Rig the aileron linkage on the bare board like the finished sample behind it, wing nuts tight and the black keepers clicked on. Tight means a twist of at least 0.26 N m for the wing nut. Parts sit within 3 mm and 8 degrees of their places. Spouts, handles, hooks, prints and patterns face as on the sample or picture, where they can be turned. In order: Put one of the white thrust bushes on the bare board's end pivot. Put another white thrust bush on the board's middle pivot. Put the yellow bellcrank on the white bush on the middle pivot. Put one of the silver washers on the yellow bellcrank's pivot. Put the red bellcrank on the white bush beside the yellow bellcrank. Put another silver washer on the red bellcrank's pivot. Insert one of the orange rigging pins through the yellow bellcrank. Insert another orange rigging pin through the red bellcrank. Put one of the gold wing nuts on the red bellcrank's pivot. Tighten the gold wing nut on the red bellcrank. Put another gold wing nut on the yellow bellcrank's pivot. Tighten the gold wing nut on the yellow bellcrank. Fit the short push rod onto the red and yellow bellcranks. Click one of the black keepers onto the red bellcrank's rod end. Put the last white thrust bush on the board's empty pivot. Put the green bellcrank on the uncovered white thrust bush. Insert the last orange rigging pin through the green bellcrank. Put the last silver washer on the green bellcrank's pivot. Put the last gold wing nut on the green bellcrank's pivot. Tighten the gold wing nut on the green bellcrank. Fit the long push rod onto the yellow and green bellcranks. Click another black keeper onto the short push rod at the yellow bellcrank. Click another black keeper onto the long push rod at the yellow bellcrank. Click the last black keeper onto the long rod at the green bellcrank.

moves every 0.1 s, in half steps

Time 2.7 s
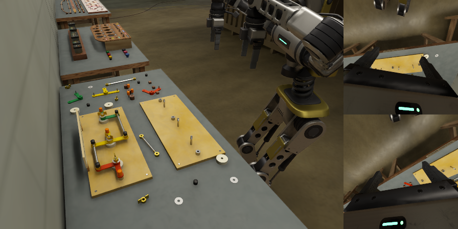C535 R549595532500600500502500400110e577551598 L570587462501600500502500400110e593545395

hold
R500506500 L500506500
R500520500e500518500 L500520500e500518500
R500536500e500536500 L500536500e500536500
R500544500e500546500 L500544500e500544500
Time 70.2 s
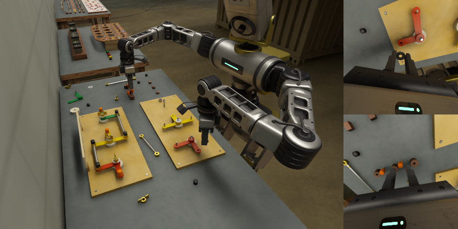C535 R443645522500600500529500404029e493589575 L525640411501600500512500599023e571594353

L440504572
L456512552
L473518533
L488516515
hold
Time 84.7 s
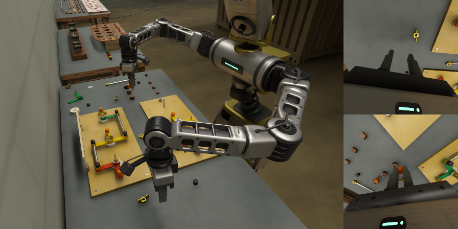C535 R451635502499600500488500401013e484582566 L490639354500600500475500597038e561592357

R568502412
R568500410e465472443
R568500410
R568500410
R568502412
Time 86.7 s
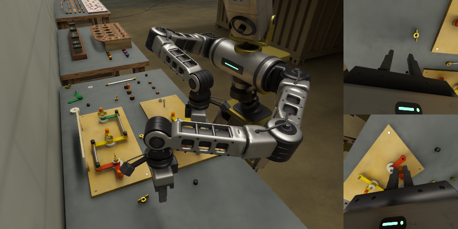C535 R521636410500600500488500401013e486570472 L490640353500600500475500597038e561592357

R508526488
R501536496
R500536500
R499522502
hold
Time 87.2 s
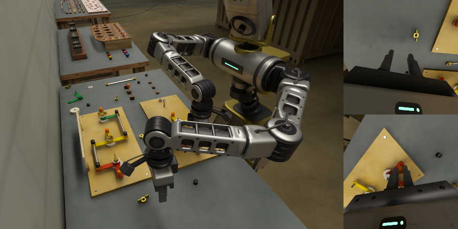C535 R522643408500600500488500401013e486573470 L490639354500600500475500597038e561592357

hold
R500500500
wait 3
R498502499
R496504499
R498506499
R500508500
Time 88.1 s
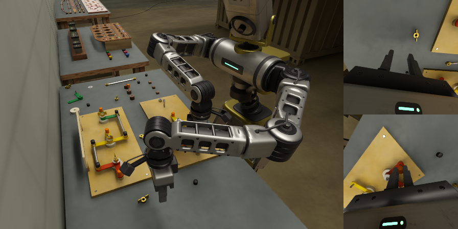C535 R521644408500600500488500401013e486574470 L490640354500600500475500597038e561592357

R500512500
R500516500
R500518500
R500520500
R500514500
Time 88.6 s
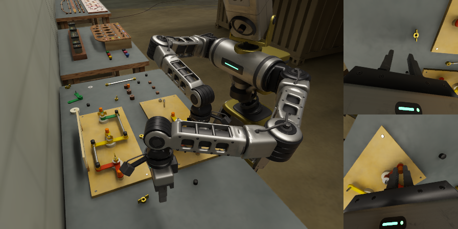C535 R521648408500600500488500401013e486576469 L490639354500600500475500597038e561592357

hold
hold
R500500500500500500515
hold
hold
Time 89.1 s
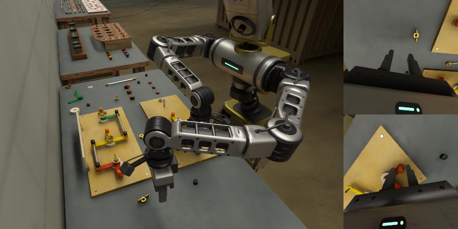C535 R521649408500600500488500401028e486577469 L490639354500600500475500597038e561592357

hold
hold
hold
hold
R500486500
R500472500 L497502501
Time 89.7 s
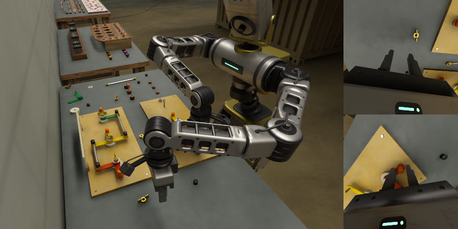C535 R521648408500600500488500401028e486576469 L490640354500600500475500597038e561593357

R500466500 L487512506
R497468501 L473526511500500500494
R491478507500504500500 L452542521
R483492519500510500505 L441552528
R462500540500518500500 L448540526
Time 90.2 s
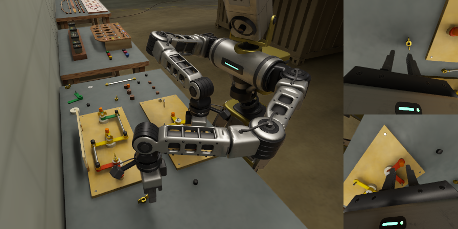C535 R519641410500600500485500401034e485573472 L481648358500600500474500597032e552596363

R443500558500526500500 L464520517
R430500573501532498500e455484579 L483506507
R425500579501534498500
R422500581502534501500 L500500500
R422500581502536501500
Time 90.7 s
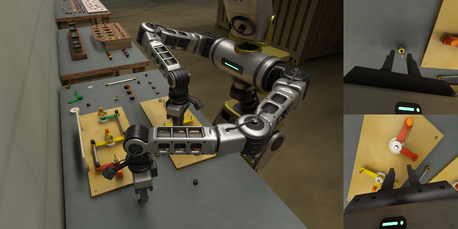C535 R501641429500600500458500409033e473569493 L476650360500600500474500597032e548597366

R422500581500536500500
R422500581500536500500
R422500581502536501500
R422500581502534501500e497500592
R422500581502534501500e502502590
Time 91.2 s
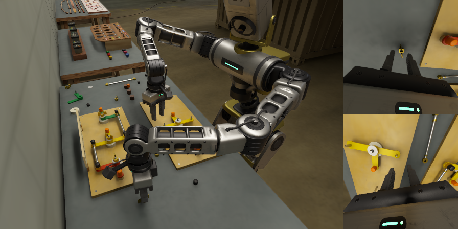C535 R481641450500600500430500428033e469570520 L476650360500600500474500597032e548597366

R423500579500536500500e507508587
R423500579500536500500e511512582
R422500581502536501500e515514577
R422500581502534501500e516514567
R421500580500534500500e520514564
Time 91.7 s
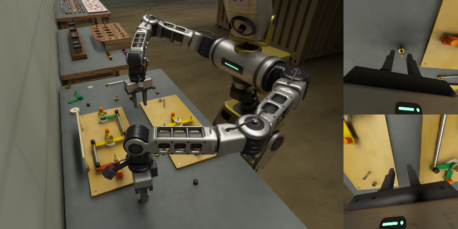C535 R460641472500600500411500455033e472573542 L476650360500600500474500597032e548597366

R422500581500536500500
R422500581502536501500
R422500581502536501500
R422504581502536501500
R423518579499534502500
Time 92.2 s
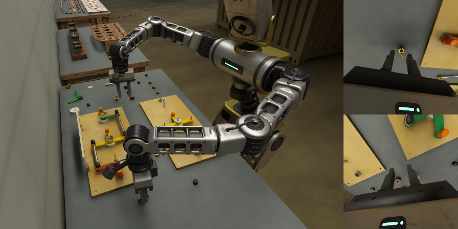C535 R439641494501600500401500487033e477578555 L476650360500600500474500597032e548597366

R426534576499532502500e505512515
R439540565502528501500
R453534549502522501500
R471522528500514500500
R487508512
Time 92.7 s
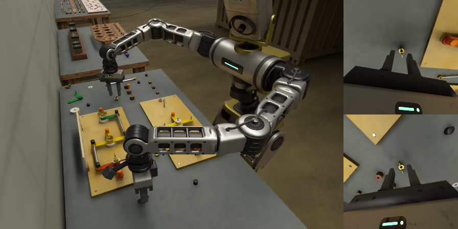C535 R425650509501600500400501510033e477581556 L476650360500600500474500597032e548596366

hold
hold
hold
hold
L497512501
L497524503
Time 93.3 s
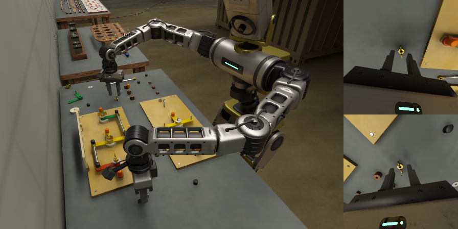C535 R424650509500600500400500510033e477581556 L476652360500600500474500597032e548597367

L497534501
L500534500
L500524500
L500510500
hold
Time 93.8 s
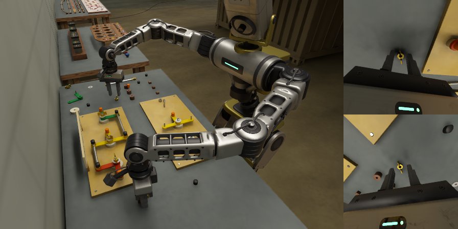C535 R424650509500600500400500510033e477581556 L475658360500600500475500597032e547600367

L500500500500500500475
hold
L500500500
hold
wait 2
L500486500
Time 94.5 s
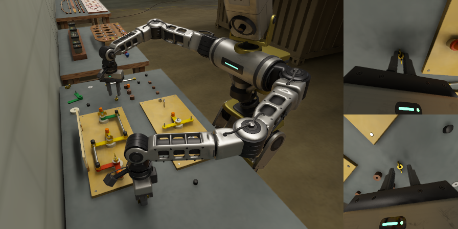C535 R424650509500600500400500510033e477581556 L475658360500600500475500597015e547600367

L502468501
L504442506
L511428517500502500500
L526430539500504500500
L542448562501506498500
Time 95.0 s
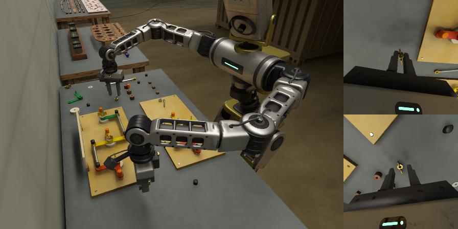C535 R424650509500600500400500510033e477581556 L478643364499600500476500597015e551594364

L553470578501508498500
L560490589501508498500
L562500594503508499500
L564502595503508499500
L564502595503510499500
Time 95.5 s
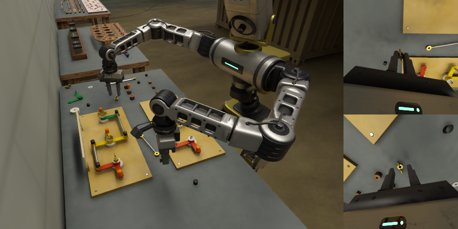C535 R424650509500600500400500510033e477581556 L494639387500600500483500599015e559594358

L564502595500510500500e505502498
L561502596500508500500e497498501
L562502594503508499500
L559502591503508499500
L553502583501508498500
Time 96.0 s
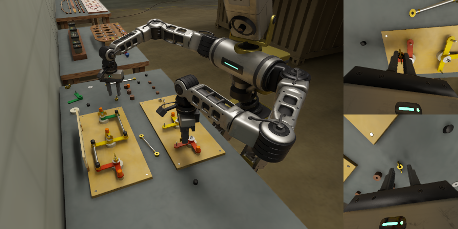C535 R424650509500600500400500510033e477581556 L510640412499600500491500600015e558595359

L538512560501506498500
L525520537
L511516517
L504508508
L499502502
